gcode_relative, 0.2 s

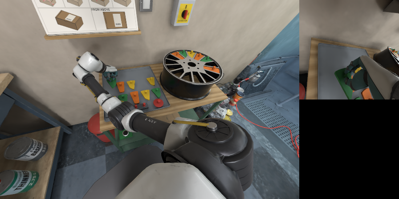R 660 -203 890, 0 1 -100, 45 -89 0, 9, tips 15 35 124, 24 58 125, 6 59 125, -9 40 62, -20 38 55. Base. Head -40 49. Camera 95 -51 1371, 44 -42 -79, -63 -77 6

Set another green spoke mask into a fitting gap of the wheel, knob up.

G91 G1 X-20.7 Y-36.8 Z18.6 A-0.2 B0.2 C6.2 S0.0
